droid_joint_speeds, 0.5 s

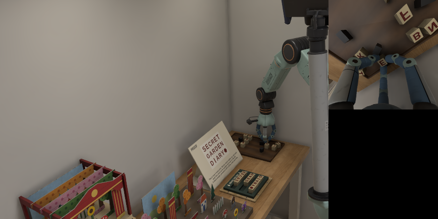R joints 4 44 94 1 35 37, 519 -40 27, 0 0 -100, 74 -67 0, 18, tips 0 -18 146, 12 7 145, -16 10 146. Torso joints 287. Base. Camera -822 1017 943, 86 -33 -39, -40 -91 -10

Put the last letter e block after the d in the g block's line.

[0.00, -0.12, 0.04, 0.00, 0.08, -0.01, 0.98, 0.000, 0.000, 0.000, 0.000, 0.000, 0.000, 0.000, 0.000, 0.000, 0.000, 0.000, 0.000, 0.000]
